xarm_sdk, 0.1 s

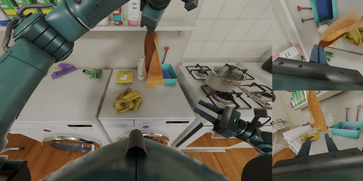R 339 -274 1031, 71 71 -1, 71 -71 2, 44. L 534 -58 1274, 71 0 -71, -63 45 -63, 3. Base. Head 0 45. Camera 111 0 1357, 71 0 -71, 0 -100 0
right.set_servo_cartesian([338.9, -274.5, 1030.8, 112.7, -88.5, 112.4])
right.set_gripper_position(339)
left.set_servo_cartesian([534.4, -57.9, 1274.2, -138.1, 18.6, -109.4])
left.set_gripper_position(22)
base.move(0.0, 0.0, 0.0)
head.move(0.0, 44.9)

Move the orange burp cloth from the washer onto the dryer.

right.set_servo_cartesian([339.9, -272.7, 1032.8, 48.8, -89.8, 176.5])
left.set_servo_cartesian([535.3, -56.0, 1282.1, -137.5, 18.9, -108.7])
left.set_gripper_position(45)
base.move(0.0, -0.1, 0.0)
